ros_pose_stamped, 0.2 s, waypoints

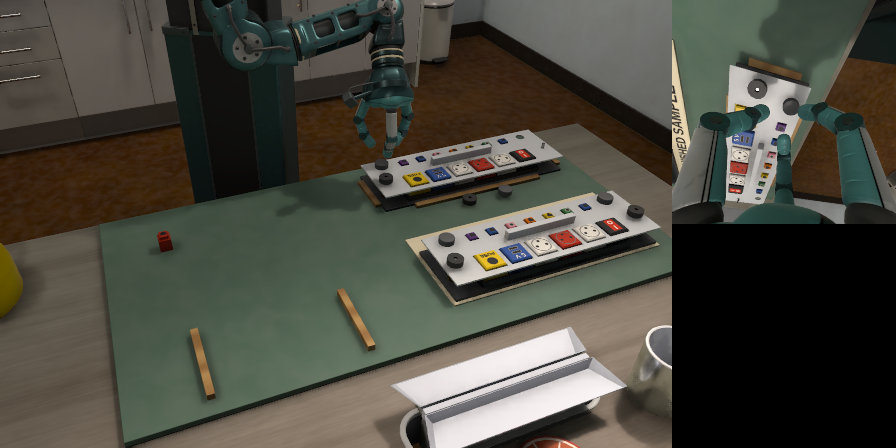R -53 335 860, 0 0 -100, -94 -35 0, 40, tips 0 -28 152, 24 14 153, -24 14 152. Base. Camera 983 492 1457, -77 -19 -61, -24 97 -1
pose: {position: {x: -0.0535, y: 0.3347, z: 0.8598}, orientation: {x: 0.823, y: -0.568, z: -0.001, w: 0.002}}
gripper: {position: 0.0396}
thumb: {thumb_x: 0.0000, thumb_y: -0.0284, thumb_z: 0.1524}
index: {index_x: 0.0242, index_y: 0.0140, index_z: 0.1527}
middle: {middle_x: -0.0242, middle_y: 0.0140, middle_z: 0.1521}
base: {forward: 0.0000, left: 0.0000, turn_left: 0.000}

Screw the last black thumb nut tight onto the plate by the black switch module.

pose: {position: {x: -0.0532, y: 0.3349, z: 0.8597}, orientation: {x: 0.823, y: -0.568, z: -0.001, w: 0.002}}
gripper: {position: 0.0395}
thumb: {thumb_x: 0.0000, thumb_y: -0.0279, thumb_z: 0.1525}
index: {index_x: 0.0239, index_y: 0.0135, index_z: 0.1522}
middle: {middle_x: -0.0241, middle_y: 0.0143, middle_z: 0.1521}
base: {forward: -0.0173, left: 0.0006, turn_left: -0.080}
